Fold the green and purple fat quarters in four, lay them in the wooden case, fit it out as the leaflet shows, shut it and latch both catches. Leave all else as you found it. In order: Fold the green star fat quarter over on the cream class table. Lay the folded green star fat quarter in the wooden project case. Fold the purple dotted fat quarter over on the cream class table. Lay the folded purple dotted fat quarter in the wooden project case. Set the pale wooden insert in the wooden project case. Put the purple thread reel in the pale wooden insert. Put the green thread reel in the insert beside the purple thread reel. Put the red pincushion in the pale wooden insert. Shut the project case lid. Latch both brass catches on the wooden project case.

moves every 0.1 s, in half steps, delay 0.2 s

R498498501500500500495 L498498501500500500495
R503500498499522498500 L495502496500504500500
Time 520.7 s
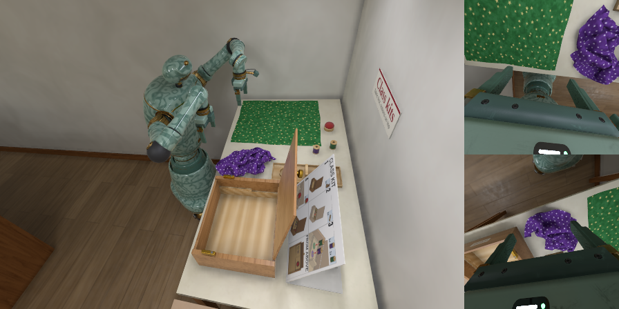C545 R446682467499600499530501595110e405652414 L490678532500600500470500405110e484632604

R511500494499554496495 L490506490499512498491
R514502492500576493500 L485508483496518498500
R516500491498584491495 L484508482496518498495
R514500489497584490500 L484508485499518498500
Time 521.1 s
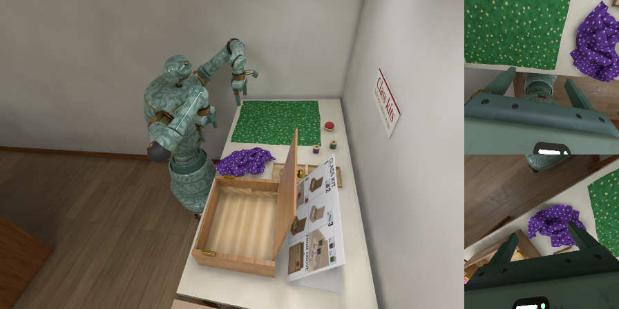C545 R448682466502600498560500580100e405653414 L488679530501600499463499407099e485633602

R514500489498584491495 L484508485499518498495
R513502491498584491500 L484508482497518500500
R516500491498582491495 L484508482496518498495
R514500492498582491500 L485508483496518498500
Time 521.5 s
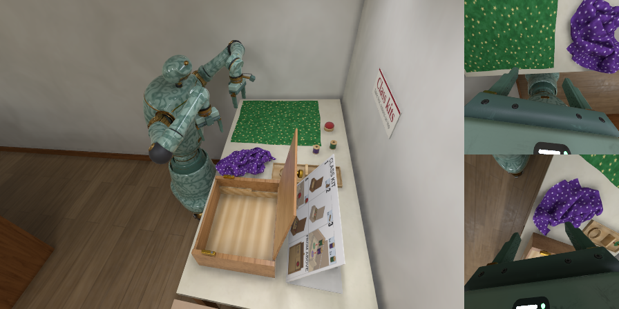C545 R451682464507600494595496530090e407654414 L485681527501600498451499413089e486635600

R513500491498584491495 L484510485497520500495
R513502491500584490500e504492505 L485508483497518500500
R514502489500584490495e500488503 L485508483498518497496
R514500489501582487500e501488504 L483510483498518497500
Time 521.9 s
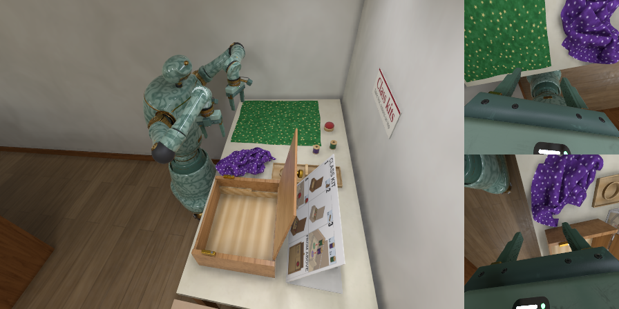C545 R454683462508599488595489470080e409654415 L482683523502600495440497420079e487637597

R514502489499582486497e504496502 L483510483498518497496
R514504489503582483500e503502500 L485510483497518500500
R516506488504582482496e499502498 L487510482497518500496
R518506487505580479500 L486512481498518497500
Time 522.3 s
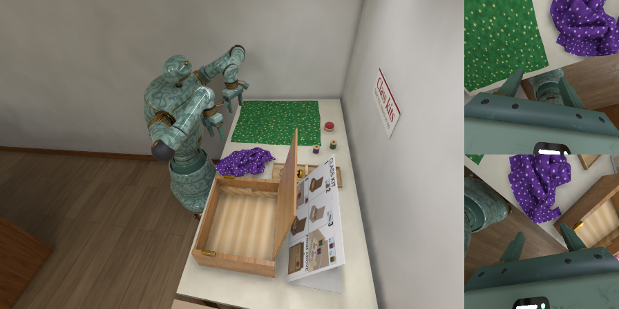C545 R458683459509598484559481422072e409653415 L479685519503600493429497429071e488640594

R517506485503582478496e499504498 L484512482498518497496
R515508487502582476500e502504499 L484512482498518497500
R516506488502582476496e501496502 L487512482498518497496
R516506488503580478500e501494502 L485512483498518497500
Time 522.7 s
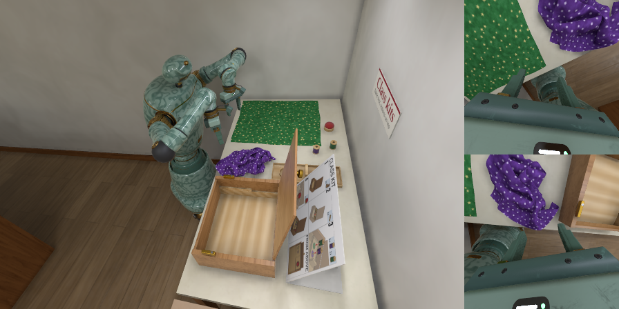C545 R461685456514597479501479402064e409654415 L476688515504600491421498439063e489642590

R515506487505580476496e502494503 L484512482498518497496
R517506485504580475500e505490506 L484512482498518497500
R515506487503580478496e506490505 L484510482498518497496
R513508488503580478500e508488507 L485512483498518497500
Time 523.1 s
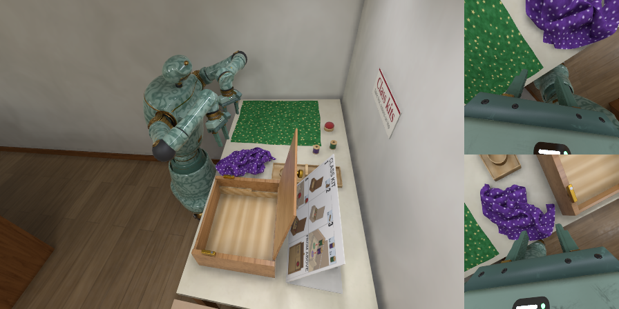C545 R465686454516595473450485415056e410653415 L474690512505599490414499449055e490645587

R513508488503580478500e508488507 L487512482498518497500
R510504490501560482500e508490507 L488508487499514498500
R504500495501528492500
hold
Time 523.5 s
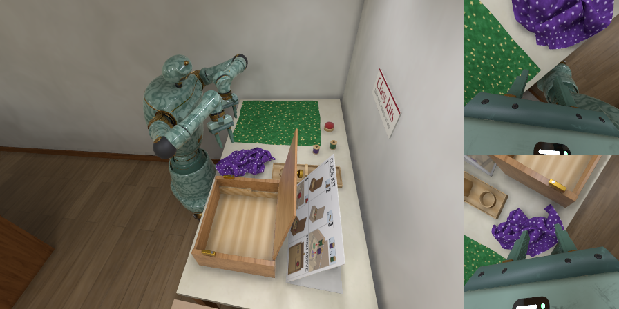C545 R468688451514593466410498456052e411650417 L471693508505599488408500461051e490648583

R498500501500500500500
R498500501
L500500500
hold
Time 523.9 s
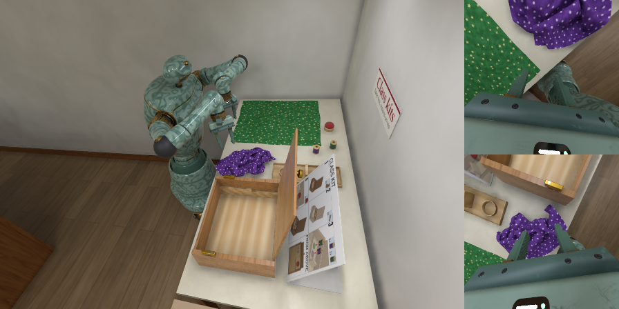C545 R468688451514593465407500462052e412650417 L470693507505599487407500462051e490649582

hold
R498498501
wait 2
R498498501 B500500501
B501497506
B502493515
B504489525
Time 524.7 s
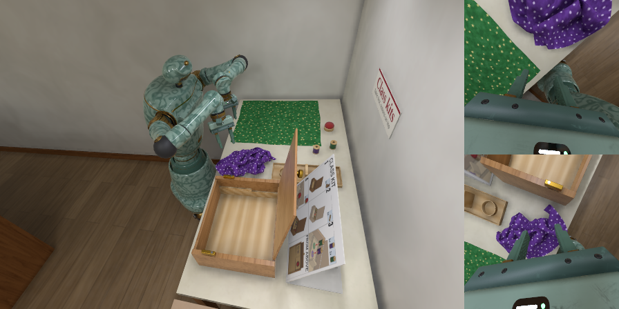C545 R468688451514593465408500462052e412650417 L471693507505599487407500462051e490649582

B506485534
B508481544
B509477553
B510474560
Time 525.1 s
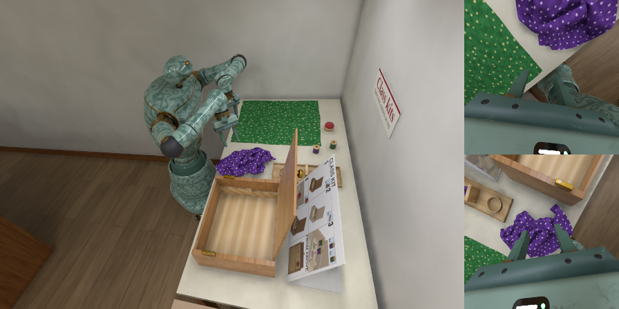C545 R475688453517593466410500456052e421650416 L473693510506599488410500456051e488649585

B512471567
B513469573
B514467578
B515465582
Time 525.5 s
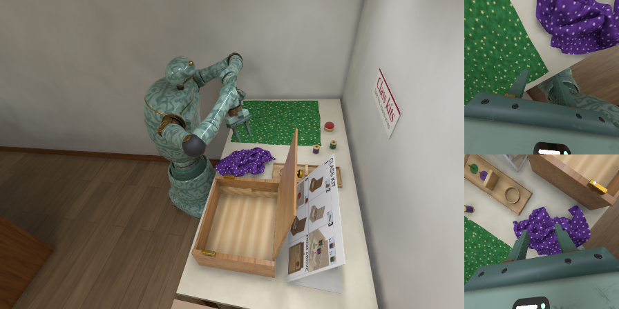C545 R491688460522593470419500441052e445650415 L480693516508599489419500441051e482649593

B515464582
B515464583
B515465583
B515466580
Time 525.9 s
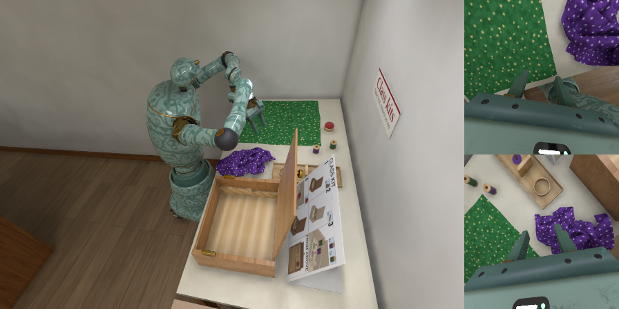C545 R514688477529593477438500422052e486650422 L489693528511599492438500422051e468649604

B514467576
B513469572
B511472566
B510474560
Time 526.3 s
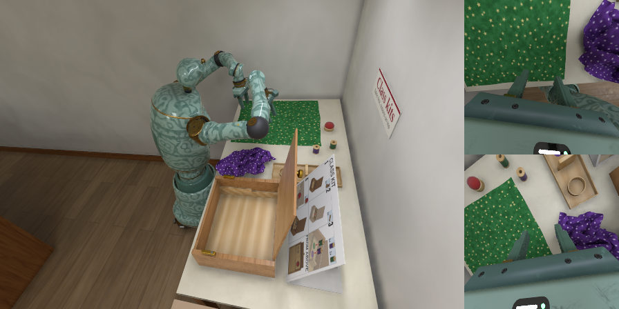C545 R528688495533593483455500411052e508650433 L493693539512599494455500411051e459649608

B509478550
B508481543
B505486532
B503490523
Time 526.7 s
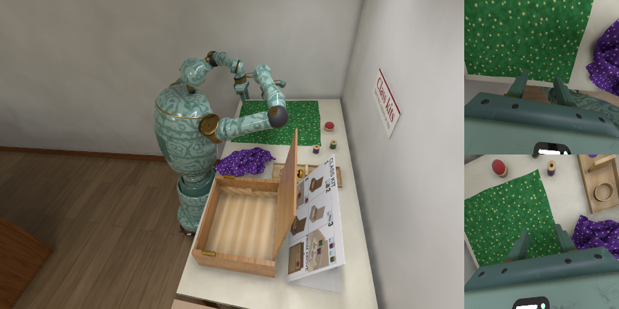C545 R537688511536593489472500404052e528650447 L494693549513599496471500404051e449649611

B502495512
hold
hold
hold
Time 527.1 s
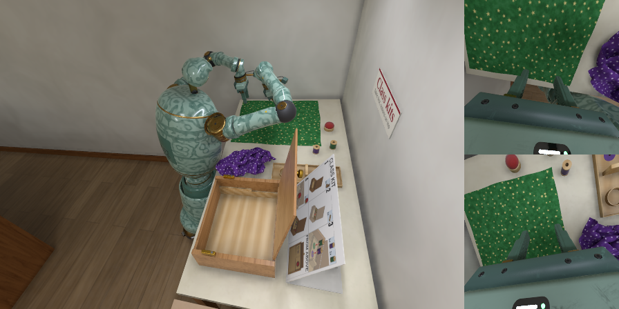C545 R540688519536593492479500402052e535650453 L494693553513599497479500402051e444649612

hold
R526518522499500497500 L501514509
R553536544498500493500 L504530520
R566546554499500491500 L505538527
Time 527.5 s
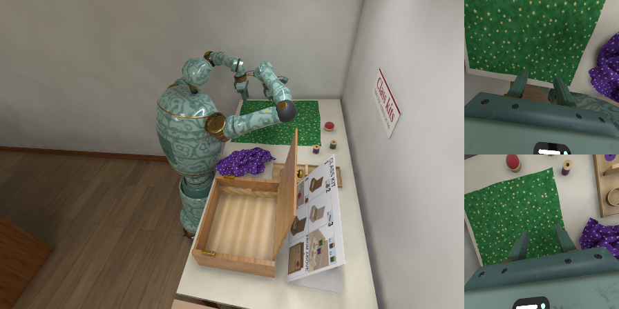C545 R540688519537593492479500402052e536650455 L495693553513599497478500402051e444650612

R565544552499500491500 L504536525
R563544549499498491500 L503534522
R565544552501498492500 L504536525500498500500
R567546552501500492500 L506536525
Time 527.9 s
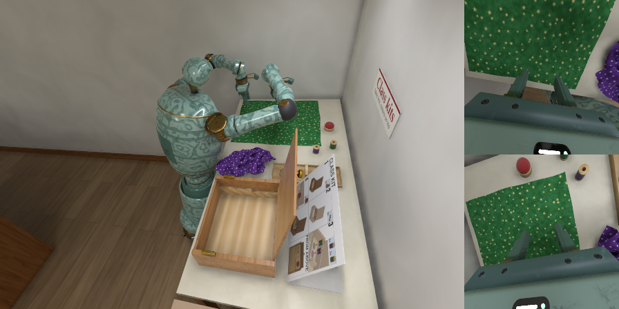C545 R552697528541591490479499402052e538654462 L496700558513599497478500402051e444654615

R567544552499500491500e503520554 L504536525
R565542552499498489500e500516551 L503536522501500498500
R564544554499498489500e498522556 L504536525
R564546554501498490500e495520558 L504536525
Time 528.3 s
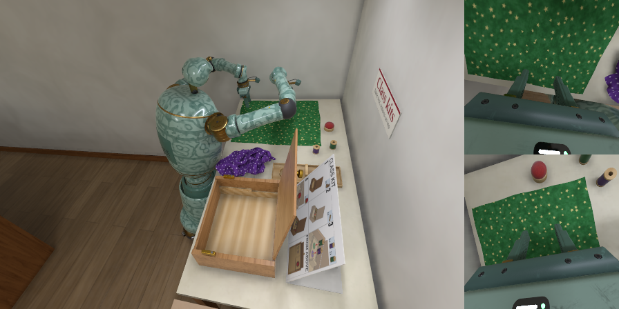C545 R568707541546588489479499402052e539660475 L497709563513599497479500402051e442663619

R560542548501500492500 L505534523500498500500
R538524530500500494500 L502520513
R513506511
hold
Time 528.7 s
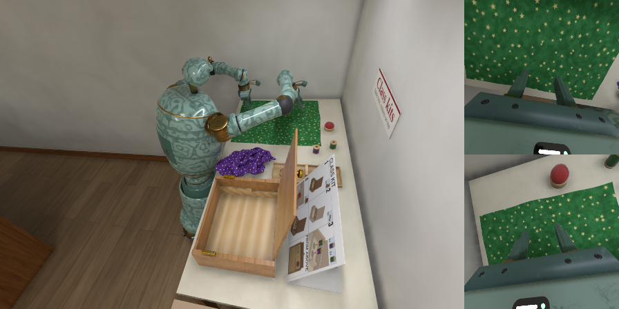C545 R580717551551585488479499402052e538664487 L498717569513599497480500402051e440668622

R500498500
L500500500
hold
hold
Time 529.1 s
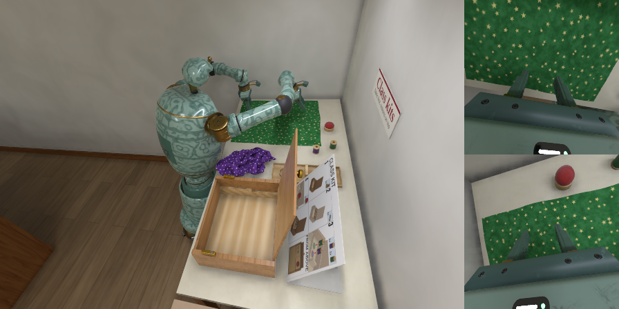C545 R581717552552585489480500402052e538664487 L498717569514599497480500402051e440668622

hold
L498498499
L496496499
hold
hold
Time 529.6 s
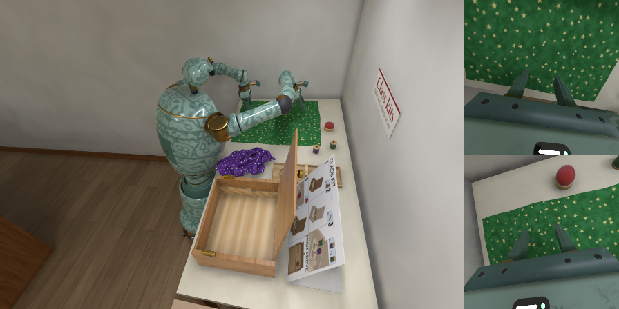C545 R581717552552585489480500402052e538664487 L498717569514599497480500402051e440668622

hold
R499530491 L501532496500502500500
R498562480500502500500 L502566494500504500500e504556499
R499576478500504500500 L503578492e505566498
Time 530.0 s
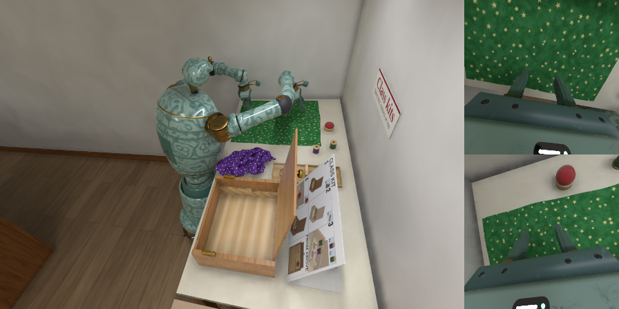C545 R581717552552585489480500402052e538664487 L498717569514599497480500402051e440668622

R500570481e504526493 L502572494500502500500
R499560485500502500500e501518496 L499562496501502498500
R498550489500502500500 L499554496501502498500
R498544493 L501544498
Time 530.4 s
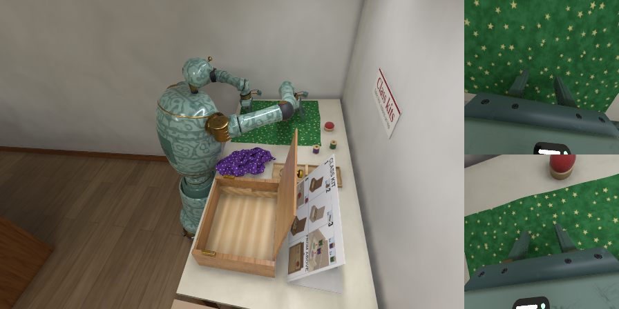C545 R581734547552585488478500403052e539672484 L498735567513599497478500403051e441682621

R499534496 L500534500
R498518499 L498518499
hold
hold
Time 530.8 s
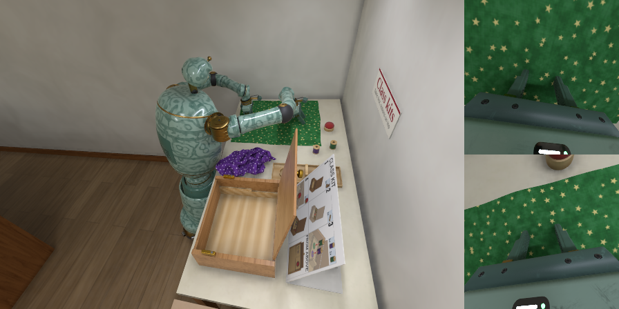C545 R581740546552584488477500403051e539675484 L498740567514599497477500403051e441686620

R500514500501502503490 L500512500499500502490
hold
hold
hold
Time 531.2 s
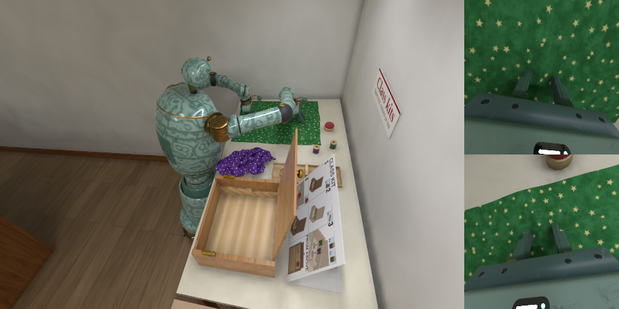C545 R581740546552584487477500403042e539675485 L498740567514599497477500403041e441686620

R501514498501500503490 L500512500500500500490
hold
R501514498501500503497
hold
R500514500501500503492 L499512502499500502490
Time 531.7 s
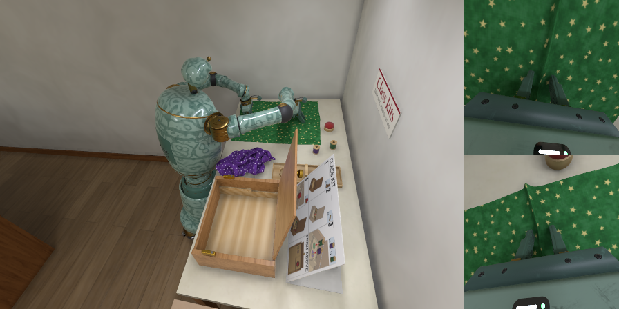C545 R581740546552584487477500403029e539675485 L498740567515599497477500403031e441687620

hold
L499512502499500502497
hold
hold
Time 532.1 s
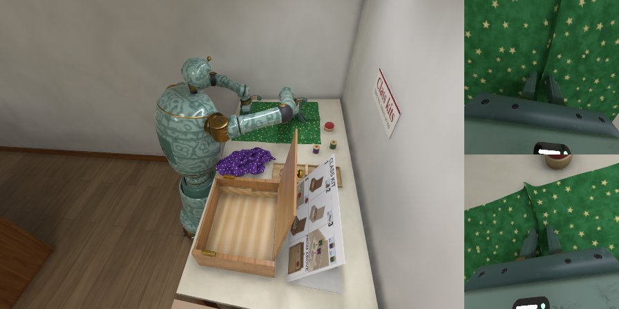C545 R581740546552584487477500403021e539675485 L498740567514599497477500403021e441687620

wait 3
L500512500500500500503
hold
L499512502499500502497
hold
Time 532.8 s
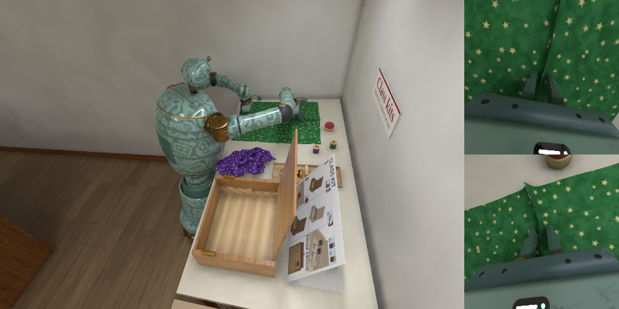C545 R581740546552584487477500403021e539675485 L498740567514599497477500403021e441687620

hold
hold
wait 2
L500512500499500502503
hold
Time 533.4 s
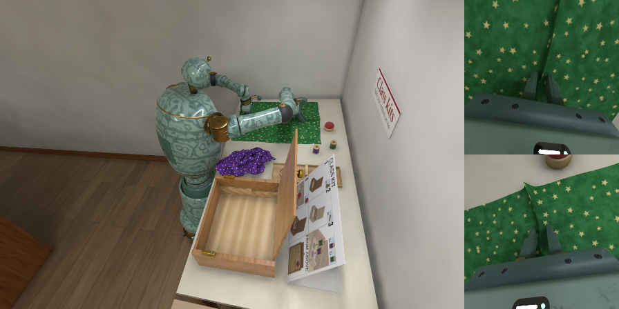C545 R581740546552584488477500403021e539675485 L498740567514599497477500403019e441687620

L499512502500500500497
hold
hold
hold
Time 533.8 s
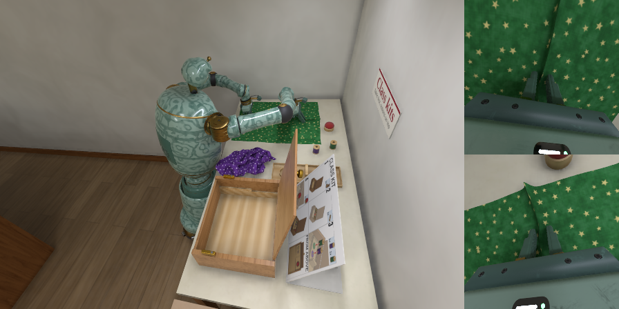C545 R581740546552584487477500403021e539675485 L498740567515599497477500403019e441687621

hold
hold
L499512502501500503503
hold
L502512501499500502497
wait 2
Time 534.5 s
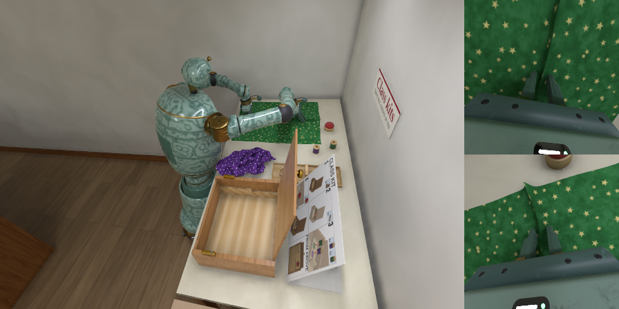C545 R581740546552584488477500403021e539675485 L498740567514599497477500403021e441686620

hold
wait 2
L499512502500500500503
hold
L500512500499500502497
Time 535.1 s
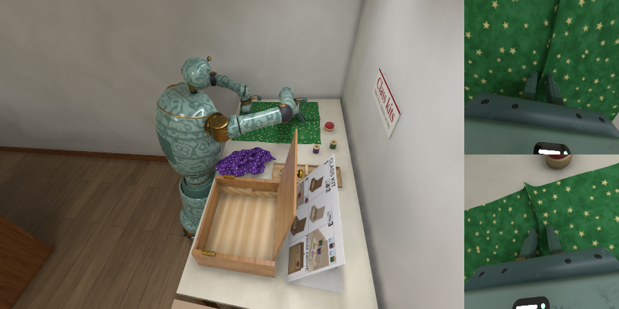C545 R581740546552584488477500403021e539675485 L498740567514599497477500403021e441686620

hold
hold
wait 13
R502514501500500500490 L499512502500500500492
hold
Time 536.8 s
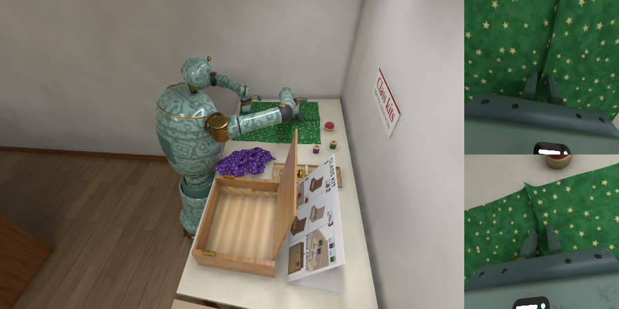C545 R581740546552584487477500403021e539675485 L498740567514599497477500403019e441686620

hold
R500514500501500503497 L502512501499500502497
hold
hold
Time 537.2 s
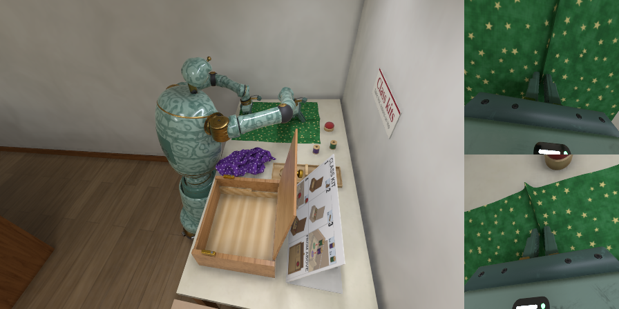C545 R581740546553584488476501403010e539675485 L498740567514599497476500403008e441686620

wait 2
R502502501500500500500 L502502501
R502502501500500500503 L502502501500500500505
L502502501500500500503
R501502498499500502497
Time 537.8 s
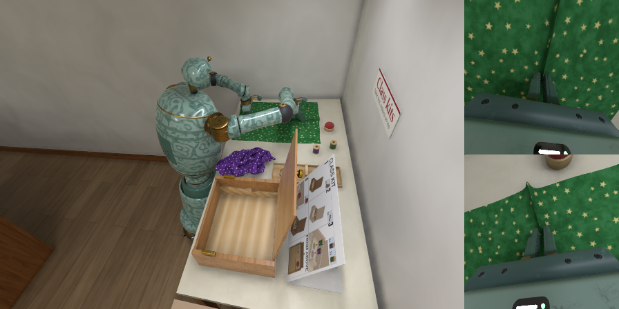C545 R581740546553584488476501403009e539675484 L498740567513599497476500403007e441686620

hold
R500502500500500500495 L500502500500500500495
R498508499500500500495 L500506500500500500495
R498516499501498504500 L500514500
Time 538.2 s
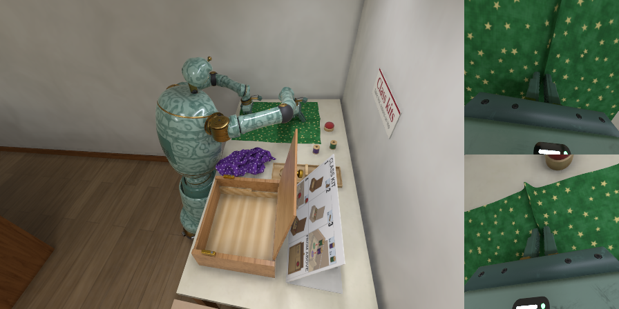C545 R581740546553584487476500403002e539675485 L499740567513599497476500403002e441686620

R498518499 L500516500
hold
hold
hold
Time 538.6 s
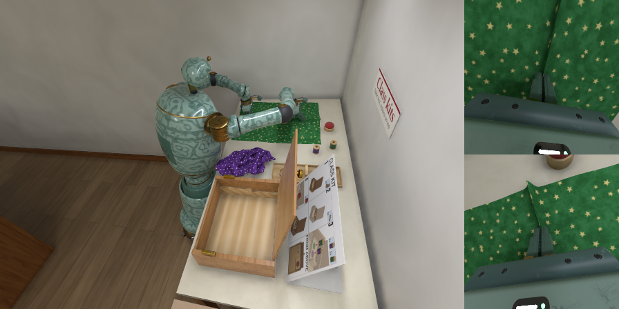C545 R581740546552584489477501403002e539675484 L499740567514599497476501403002e441686620

hold
R501478509 L503476510
R502438518 L504436520
R506402525 L506404525498498499500
R500396523 L501398522
R502398524 L503400522500500500500
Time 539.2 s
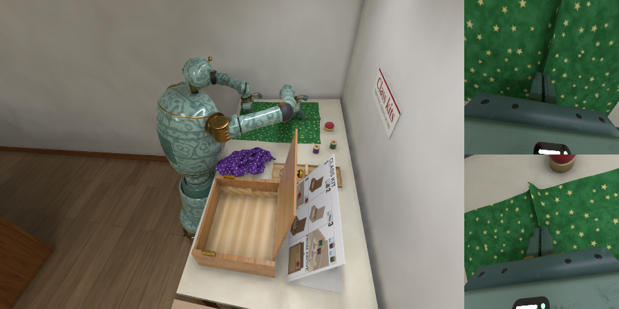C545 R582735548551585488477500403002e539672486 L500735569513599497476500403002e441682622

R505404523 L505404523
R505402523 L507402523e492442499
R505404521 L505404523
R505404523 L505404523
